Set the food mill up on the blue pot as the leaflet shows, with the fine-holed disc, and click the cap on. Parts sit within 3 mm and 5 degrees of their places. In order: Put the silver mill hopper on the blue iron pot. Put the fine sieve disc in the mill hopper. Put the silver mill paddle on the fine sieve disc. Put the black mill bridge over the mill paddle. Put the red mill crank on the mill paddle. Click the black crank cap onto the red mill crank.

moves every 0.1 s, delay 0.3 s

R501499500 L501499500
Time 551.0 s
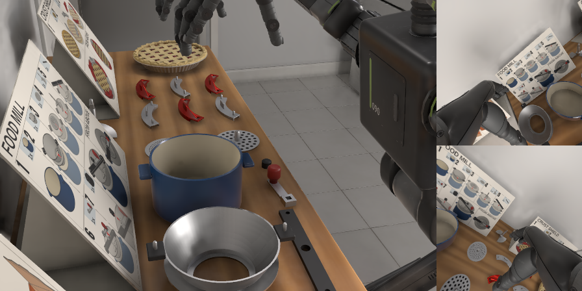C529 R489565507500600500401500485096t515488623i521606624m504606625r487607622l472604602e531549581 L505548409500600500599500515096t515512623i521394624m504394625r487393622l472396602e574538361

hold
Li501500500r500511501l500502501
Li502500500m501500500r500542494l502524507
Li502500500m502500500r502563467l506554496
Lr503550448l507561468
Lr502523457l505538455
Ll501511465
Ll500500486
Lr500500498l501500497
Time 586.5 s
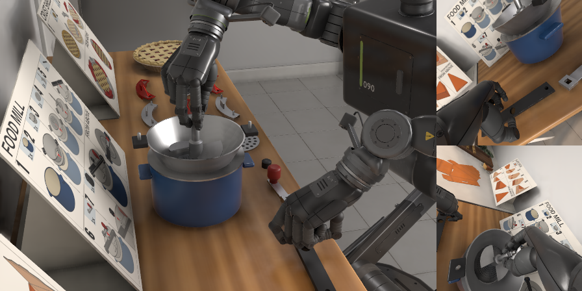C529 R492595446496600497457496410005t515535624i524554626m506556626r490543556l478541551e498562547 L536633411500600500598500518022t516479606i517428608m506456574r490460566l479461560e630570381

R500504502
R500504502
R500504501
R501504501
R501504501
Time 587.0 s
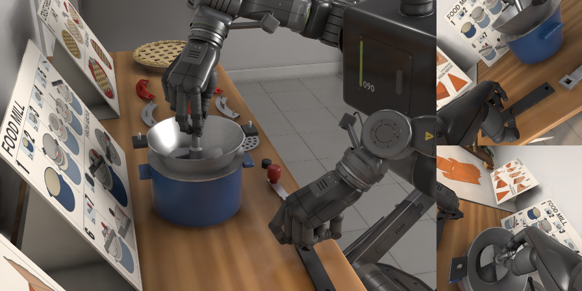C529 R492598446496600498457496410005t515535624i524554626m506556626r490543556l478541551e497564547 L536633411500600500598500518022t516479606i517428608m506456574r490460566l479461560e630570381

hold
R500501502
hold
hold
R500499501
hold
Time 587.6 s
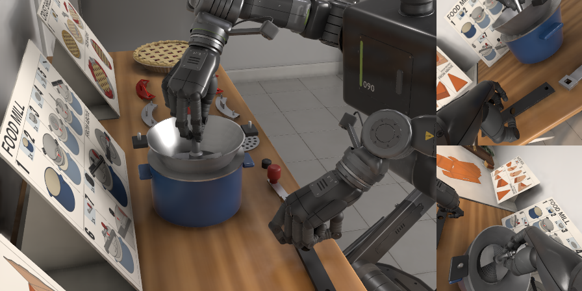C529 R492600446496600497457496410005t515535624i524554626m506556626r490543556l478541551e497565548 L536633411500600500598500518022t516479606i517428608m506456574r490460567l479461560e630570381

R501499501
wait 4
L501501501
L501503501
L500505501
L500504501
L500504501
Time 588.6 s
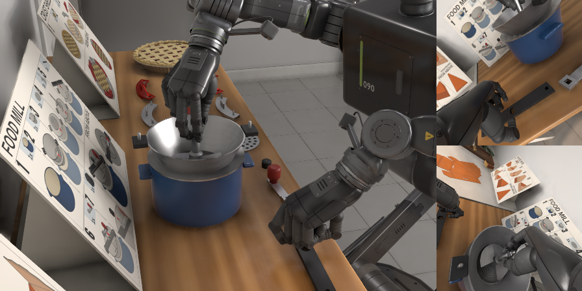C529 R492600446496600498457496410005t515535624i524554626m506556626r490543556l478541551e497565547 L536633411500600500598500518022t516479606i517428608m506456574r490460566l479461560e630570381

L501503501
L501504501
L500504502
L500504502
L500503501
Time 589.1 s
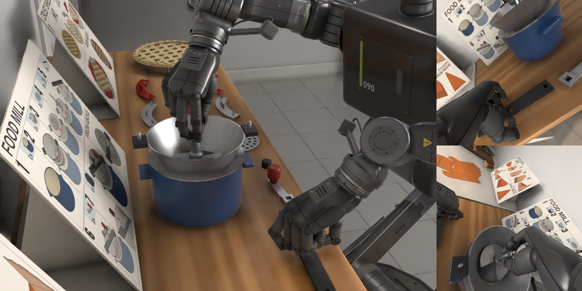C529 R492600446496600498457496410005t515535624i524554626m506556626r490543556l478541551e497565547 L536636411500600500598500518022t516479606i517428608m506456574r490460567l479461560e630571381

L501503501
L501502501
L501502501
L501498501
hold
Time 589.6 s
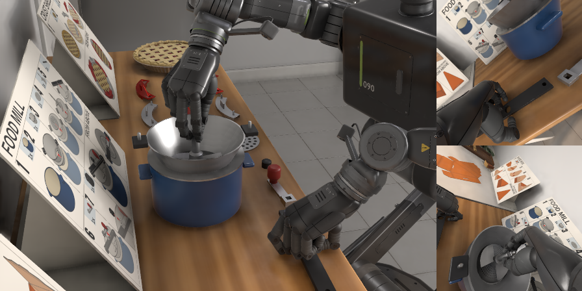C529 R492600446496600498457496410005t515535624i524554626m506556626r490543556l478541551e497565547 L536638411500600500598500518022t516479606i517428607m506456574r490460567l479461560e629572381

L500499501
hold
hold
Li499499501
Rt501507498i499496498m500496498 Lt501495501i500504501
Rt499500500i500499500m500499500
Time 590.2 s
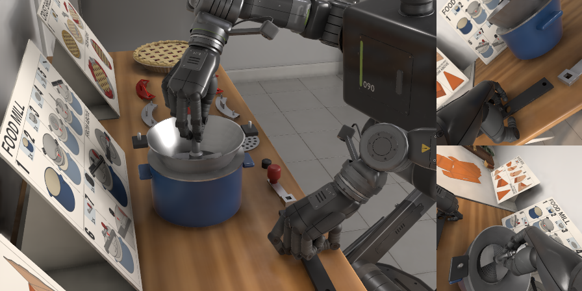C529 R492600446496600498457496410005t515535624i524554626m506556626r490543556l478541551e497565547 L536638411500600500598500518022t516479606i517428607m506456574r490460566l479461560e629572381

Rt500499500i500501500m500501500 Lt501496500i501505500
Rt500499500i500502500m500502500 Lt500498500i500505500
Rt500498500i499502500m500503500 Lt500498500i500505500
Rt500498500i500503500m500503500 Lt500498500i500505500
Rt500492499i499511499m500509499r500500503l500499502 Lt500500499i500500501
Rm500509499r500499504l500498505 Lt500499499i500502499m500500499r500500499l500500499
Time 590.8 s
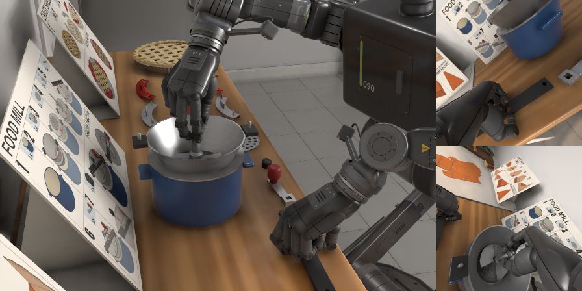C529 R492600446496600498457496410009t515533625i524556626m506558626r490543556l478541551e497565547 L536638411500600500598500518014t517474607i517434607m506457574r490460567l479461560e629572381

Rt500496500m500506500r500497504 Lt500497498i500504498m500500497r500500497l500500498
Rr500498505 Lt501495498i501505497l500500497
Rr500500504l501500502 L501493502i501505498m500500497r500500497l501500497
Rr500500504 L501482502500501500500t500495498i501507498m500500497r500500497
R501499502l501500502 L499470502499506500500m500500497r500500497l501499497
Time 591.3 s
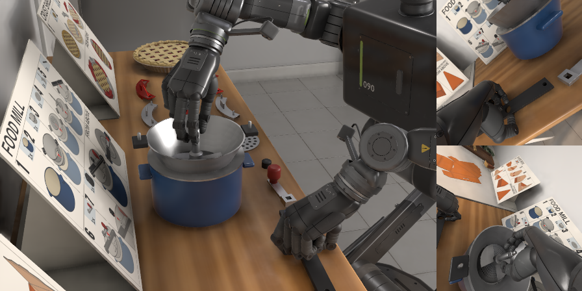C529 R492600446496600498457496410026t515526624i523567625m506567625r490540560l478539556e497565547 L536638411500600500598500518012t517473606i518435607m506457572r490460565l479461558e629572381

Rr500500502l500500502 L497465504500512500500m500500497r500500497
L494464506500517500500m500500497r500500497l500500498
Rl500500501 L491466507500519500500m500500497r500499497l500500498
R500494501 L489468509500520500500e492487502
R500483501 L487469511500520500500m500500497r500499498l500499498
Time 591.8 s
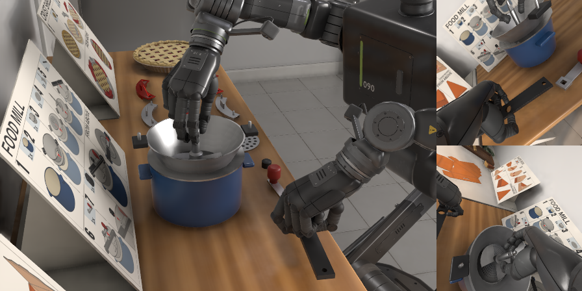C529 R492600446496600498457496410026t515526624i523568625m506567625r490540565l479539559e497565548 L535627412500600500600500506011t518472606i517435608m506457568r490460560l479460554e631570381

R501468502500501500500 L486471513500520500500
R501456504500502500500 L485474515500520500500
R503454511500506500500 L483475515500520500500m500498499r499499499l500499499
R507460524500512499500 L481477516500520500500
R511473538500517499500 L480478517500520500500
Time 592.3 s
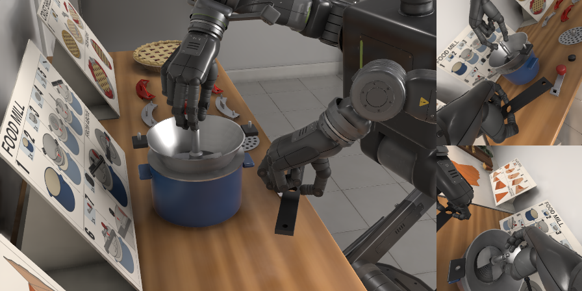C529 R492592446496600498456496410026t515526624i523568625m506567625r490540566l478539559e498562547 L529611417500600500596500471011t518472606i517435608m506456563r491459557l479460552e626564383

R513487548500519499500 L479480519500520500500r500498499l500499500e467491508
R514501554501519499500 L478481519500520500500
R515511554501519498500 L477482519500519500500
R515517552501519498500 L477484519500519500500
R514522549501519498500 L477486519500520500500
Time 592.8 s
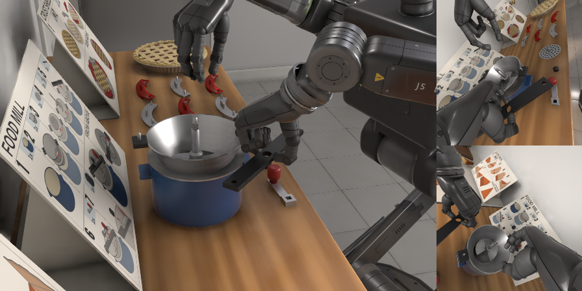C529 R496578462497600498436497424026t515526624i523568625m506567625r490540566l478539559e501552556 L518601425501600500580499439012t518472606i517435608m506455563r490457556l478458551e611560385

R512523544501518498500 L476488520500520500500
R510523536501515498500e503502522 L476489520500519500500
R508521525501510499500 L476490520500519501500e460498524
R506516515501505499500 L476492520500520501500
R503510507500502500500 L477495519500518500500
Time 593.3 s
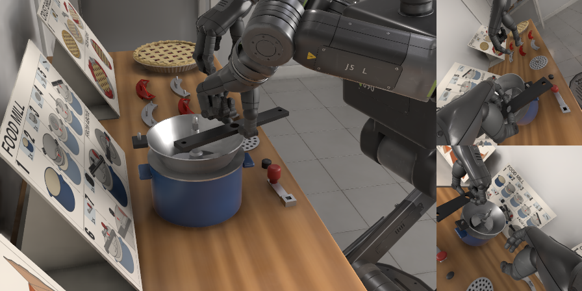C529 R503588487499600499414499448026t515526624i523568625m506567625r490540566l478539559e501552574 L506594435501600500554499416012t518472606i517435608m506455563r490457556l478458551e591559392

L478498518500515500500
L483501515500511500500
L489505510500506500500
L495505505
L498503502
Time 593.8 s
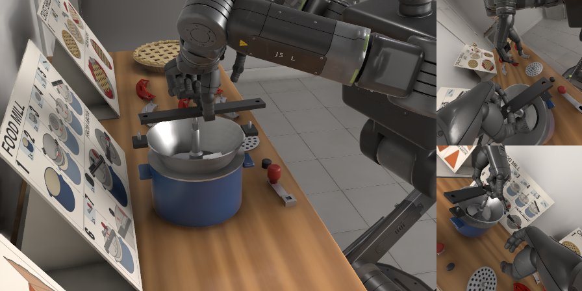C529 R505594492500600499411499455026t515526624i523568625m506567625r490540566l478539559e502554579 L494591445501600500525500403012t518472606i517435608m506455563r490457556l478458551e571560406

L501500500499500501500
hold
hold
L501499500
hold
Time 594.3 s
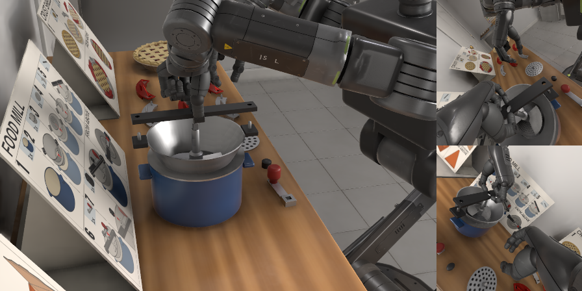C529 R505594492500600499411500455026t515526624i523568625m506567625r490540566l478539559e502554579 L491593447501600500522500402012t518472606i517435608m506455563r490457556l478458551e567561410

hold
hold
L502499500
R502499499 L502499499
L502499499
Lt499496498i502508496
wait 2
L501499500501501500500
L501500499503502500500
